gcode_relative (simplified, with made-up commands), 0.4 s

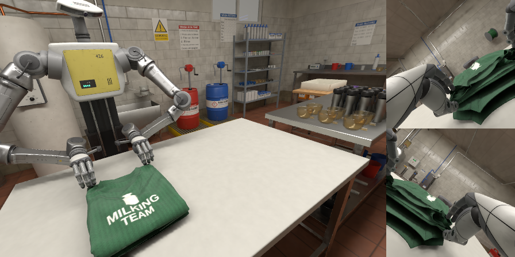R 486 -166 887, 65 -1 -76, 76 -1 65, 28, tips 15 29 135, 25 73 135, 7 73 136, -11 73 132. L 491 55 888, 66 -1 -75, -75 1 -66, 28, tips 15 -29 134, 25 -72 135, 7 -72 135, -11 -73 131. Base. Camera 1179 -151 1308, -76 54 -37, 60 80 -7

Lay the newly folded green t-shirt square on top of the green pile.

T1 G91 G1 X-27.1 Y0.3 Z10.2 A0.1 B4.3 C0.0 S28.3
T2 G91 G1 X-26.4 Y1.1 Z10.3 A0.3 B4.4 C-0.1 S27.4
